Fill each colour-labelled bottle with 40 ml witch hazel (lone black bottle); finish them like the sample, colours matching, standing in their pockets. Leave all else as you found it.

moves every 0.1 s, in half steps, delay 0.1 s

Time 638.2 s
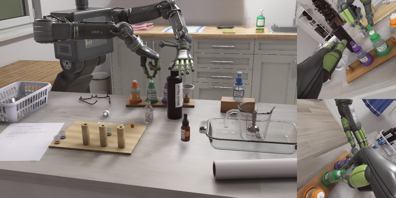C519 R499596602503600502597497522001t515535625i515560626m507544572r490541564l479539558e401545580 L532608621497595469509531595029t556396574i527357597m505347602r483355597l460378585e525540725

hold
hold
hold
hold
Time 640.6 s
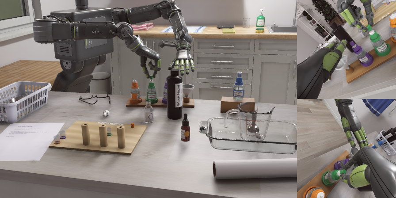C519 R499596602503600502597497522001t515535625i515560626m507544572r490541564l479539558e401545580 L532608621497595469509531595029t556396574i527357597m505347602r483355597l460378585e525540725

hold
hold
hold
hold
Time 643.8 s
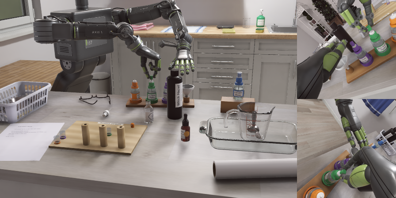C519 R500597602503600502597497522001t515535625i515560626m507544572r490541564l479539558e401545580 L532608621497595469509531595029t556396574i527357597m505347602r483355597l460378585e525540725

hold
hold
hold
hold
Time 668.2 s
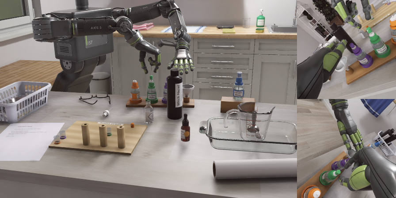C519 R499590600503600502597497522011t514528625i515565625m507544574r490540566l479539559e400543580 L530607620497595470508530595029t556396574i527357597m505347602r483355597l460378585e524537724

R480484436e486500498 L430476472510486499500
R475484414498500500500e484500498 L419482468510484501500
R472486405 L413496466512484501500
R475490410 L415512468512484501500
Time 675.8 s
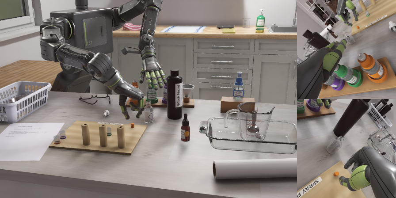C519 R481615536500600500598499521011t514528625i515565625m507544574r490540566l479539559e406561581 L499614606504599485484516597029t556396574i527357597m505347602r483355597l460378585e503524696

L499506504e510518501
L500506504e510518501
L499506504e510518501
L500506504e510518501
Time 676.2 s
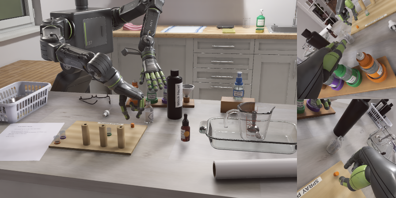C519 R481615536500600500598499521011t514528625i515565625m507544574r490540566l479539559e406561581 L498616605504599485484516598029t556396574i527357597m505347602r483355597l460378585e505527697

L499506504e510520501
L498506502e508520501
L500508502e508522499
L500508504e508520499
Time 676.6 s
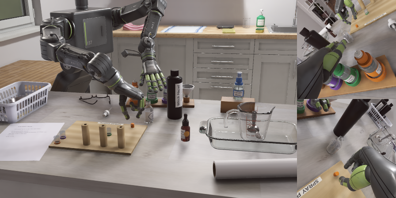C519 R481615536500600500598499521011t514528625i515565625m507544574r490540566l479539559e406561581 L499617606504599485484515598029t556396574i527357597m505347602r483355597l460378585e508531698

L500506504e508518501
L499510504e508522501
L500512504e508526499
L500516504e506522499
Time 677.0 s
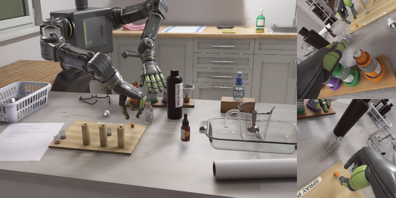C519 R481615536500600500598499521011t514528625i515565625m507544574r490540566l479539559e406561581 L498618605504599485484516597029t556396574i527357597m505347602r483355597l460378585e510535699

L500520504e506524499
L500524504e508532499
L501526506e508532499
L501530506e506528499
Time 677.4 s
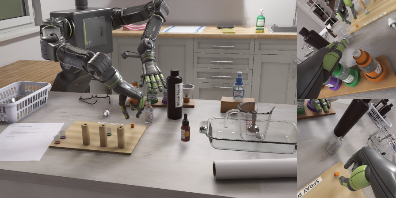C519 R481615536501600500598499521011t514528625i515565625m507544574r490540566l479539559e406561581 L499619605505599483484517597029t556396574i527357597m505347602r483355597l460378585e512538700

L499532506e506532497
L499536506e506536497
L499540506e506538499
L499538508e506538499
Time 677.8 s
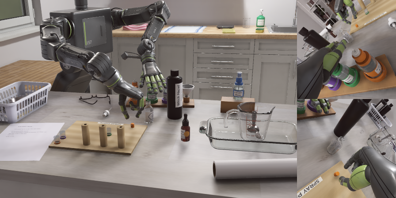C519 R481615536501600500598499521011t514528625i515565625m507544574r490540566l479539559e407561581 L499619605505598483484518597029t556396574i527357597m505347602r483355597l460378585e514542701

L500498502500500500500e498494498
hold
hold
L499502504
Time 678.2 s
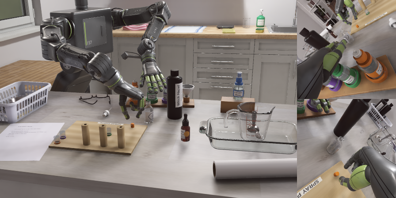C519 R481616536500600501598499521011t514528625i515565625m507544574r490540566l479539559e407561581 L499619604505598483485518597029t556396574i527357597m505347602r483355597l460378585e514542701

hold
hold
L499498504
L499490504e502504502
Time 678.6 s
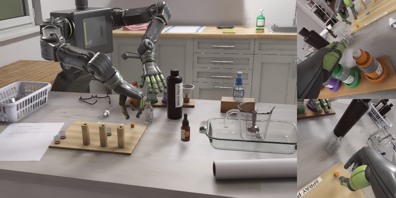C519 R481615536501600500598499521011t514528625i515565625m507544574r490540566l479539559e406561581 L499619604505598482484518597029t556396574i527357597m505347602r483355597l460378585e514542701

L499480504e505504505
L500474504e503496506
L499480504e500494502
Le498498496
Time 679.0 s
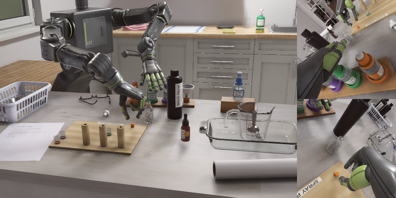C519 R481615536500600501598499521011t514528625i515565625m507544574r490540566l479539559e406561581 L499616604505598483484518597029t556396574i527357597m505347602r483355597l460378585e515542703

hold
L500498502
R499498504
hold
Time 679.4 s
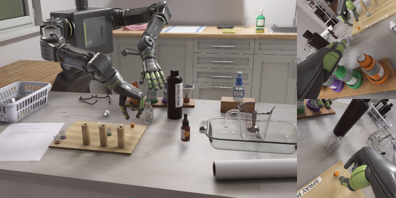C519 R481615536500600500598499521011t514528625i515565625m507544574r490540566l479539559e406561581 L499615605505598483484518597029t556396574i527357597m505347602r483355597l460378585e515541703

hold
hold
hold
hold
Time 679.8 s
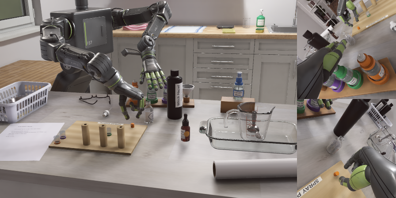C519 R481616536500600500598499521011t514528625i515565625m507544574r490540566l479539559e406561581 L499615604505598483484518597029t556396574i527357597m505347602r483355597l460378585e515541703

hold
hold
hold
R499506508
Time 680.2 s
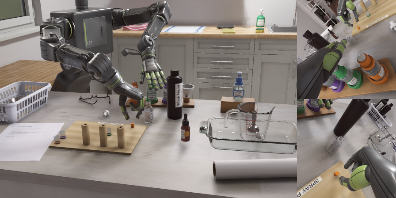C519 R481616536500600500598499521011t514528625i515565625m507544574r490540566l479539559e406561581 L499615604505598483484518597029t556396574i527357597m505347602r483355597l460378585e515541703

R497516510
R497524508
R497526508
R499524508
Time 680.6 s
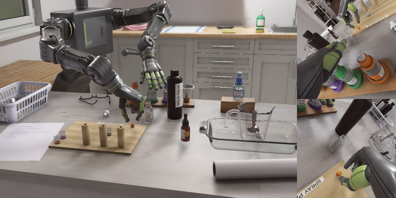C519 R481619537500600500598500521011t514528625i515565625m507544574r490540566l479539559e405563581 L499615604505598483484518597029t556396574i527357597m505347602r483355597l460378585e515541703

R499518506
R499508504
R499500504498500500500
R499496504
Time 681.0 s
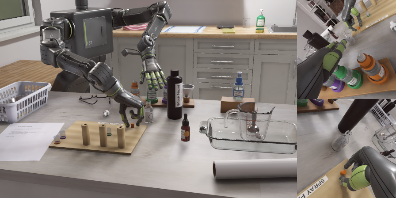C519 R481624537500600500598500521011t514528625i515565625m507544574r490540566l479539559e405565581 L499615604505598483484518597029t556396574i527357597m505347602r483355597l460378585e515541703

hold
hold
hold
hold
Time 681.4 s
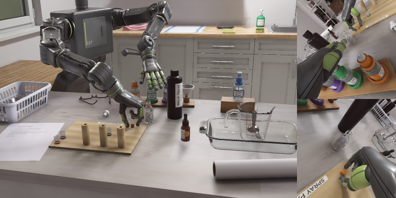C519 R480624537500600500598500521011t514528625i515565625m507544574r490540566l479539559e405565581 L499615604505598483484518597029t556396574i527357597m505347602r483355597l460378585e515541703

hold
hold
hold
hold
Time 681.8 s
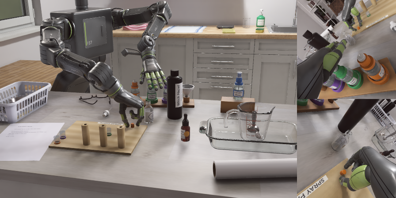C519 R480624537500600500598500521011t514528625i515565625m507544574r490540566l479539559e405565581 L499615604505598483484518597029t556396574i527357597m505347602r483355597l460378585e515541703

hold
Rt501506500i501495500
hold
Rt500506500i500495500
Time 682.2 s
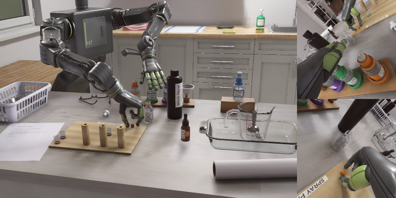C519 R481624537500600500598500521010t515529625i515565625m507544574r490540566l479539559e405565581 L499615604505598483484518597029t556396574i527357597m505347602r483355597l460378585e515541703

Rt500505500i500495500
Rt500505500i500495500
Rt500501500i500499500
Rt501505498i501496498m499500499r500500499l500500499
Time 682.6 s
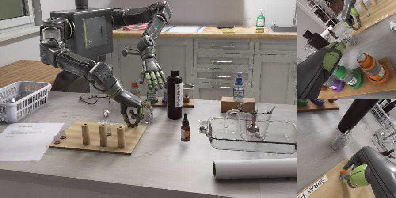C519 R481624537500600500598500521001t515535625i516560626m507544574r490540566l479539559e405565581 L499615604505598483484518597029t556396574i527357597m505347602r483355597l460378585e515541703

Rm500500497r500500497l500500498
R499492504t500507498i501493498l501500497 L499492504
R499482504m500500497r500500497 L499480504498500500500
R497470510m500500497r500501498l501501498 L502464514496500500500
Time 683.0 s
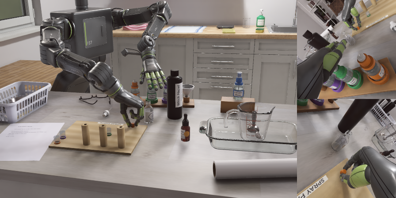C519 R481623537500600500598500521001t515536624i516559625m507544572r490540564l479539558e405565581 L499615604505598483484518597029t556396574i527357597m505347602r483355597l460378585e515541703

R491462527r500501498 L508452531494500499500
R487464538 L515450555490500499500
R487474540 L520464584488500499500
R487478546e461484495 L526486596490500501500
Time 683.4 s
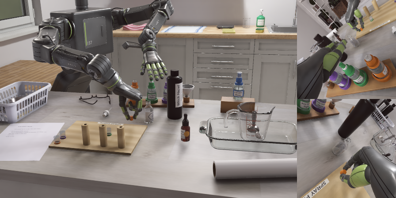C519 R479617541500600500598500521001t515535625i516559626m507544569r490541561l479540556e397562579 L500606610505597478485523596029t556396574i527357597m505347602r483355597l460378585e519537712

R483474562e447482496 L522502584492500501500
R479468579e439480497 L516510565492500501500
R479466589e443478499 L509518541
R484464597 L505518526498500500500
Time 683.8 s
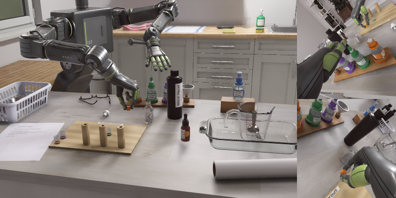C519 R476612554500600499598500521001t515535625i516559626m507544569r490541561l479540556e386557578 L505605628505595470484530594029t556396574i527357597m505347602r483355597l460378585e527542731

R496464599
R506464596
R511468587
R516468583
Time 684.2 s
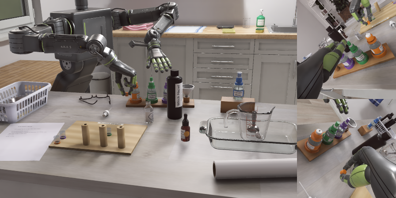C519 R475605575500600499598500521001t515535625i516559626m507544569r490541561l479540556e378554579 L506608630505595470484531594029t556396574i527357597m505347602r483355597l460378585e528545734

R521466590
R523466592e528478499
R524470582502500500500
R522476566
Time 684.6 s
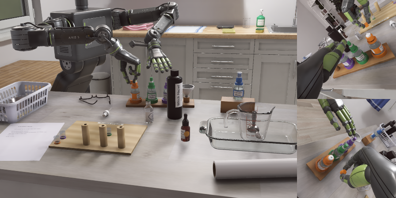C519 R479599591500600500598500521001t515535625i516559626m507544569r490541561l479540556e382550579 L506608630505595470484531594029t556396574i527357597m505347602r483355597l460378585e528544734

R514484545
R507488523t502506499i501494499m500500499l500500499
R501494512 L498498502
R499498504500500498500
